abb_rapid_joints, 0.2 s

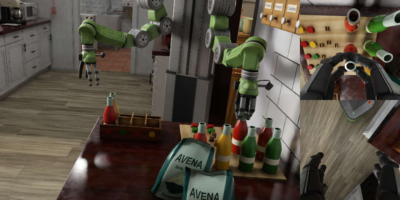R joints 24 -33 87 53 129 136 44, 419 -349 165, 0 0 -100, 49 87 0, 126, tips 18 -74 147, 18 74 147, -18 74 147, -18 -74 147. L joints 32 3 61 46 125 142 -61, 486 451 182, 0 0 -100, 90 44 0, 0, tips 19 5 145, 18 -5 145, -18 -4 145, -18 6 146. Torso joints 837. Base. Camera 1609 632 604, -84 -43 -33, -48 88 6
T_ROB_R: MoveAbsJ [24.3,-32.8,86.9,53.0,128.9,136.0,44.0], vmax, fine, tool0;
T_ROB_R: g_MoveTo 126.1;
T_ROB_R: Set_thumb [18.4,-73.8,146.7];
T_ROB_R: Set_index [18.4,73.7,146.7];
T_ROB_R: Set_middle [-18.4,73.7,146.7];
T_ROB_R: Set_ring [-18.4,-73.7,146.7];
T_ROB_L: MoveAbsJ [32.0,3.2,60.7,46.2,124.5,142.0,-61.3], vmax, fine, tool0;
T_ROB_L: g_MoveTo 0.0;
T_ROB_L: Set_thumb [19.2,4.8,145.0];
T_ROB_L: Set_index [18.4,-4.9,145.0];
T_ROB_L: Set_middle [-18.4,-3.9,145.3];
T_ROB_L: Set_ring [-18.4,5.7,145.6];
Set_torso [837.0];
Set_base [0.0,0.0,0.0];

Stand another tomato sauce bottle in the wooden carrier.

T_ROB_R: MoveAbsJ [24.4,-32.8,86.8,53.0,129.0,135.9,43.9], vmax, fine, tool0;
T_ROB_R: Set_index [18.4,73.6,146.7];
T_ROB_R: Set_middle [-18.4,73.6,146.7];
T_ROB_L: MoveAbsJ [28.8,0.0,68.4,44.8,119.2,148.7,-63.4], vmax, fine, tool0;
T_ROB_L: Set_thumb [18.2,-22.7,126.5];
T_ROB_L: Set_index [18.4,33.6,115.5];
T_ROB_L: Set_middle [-18.4,34.6,114.8];
T_ROB_L: Set_ring [-18.4,-33.3,115.1];
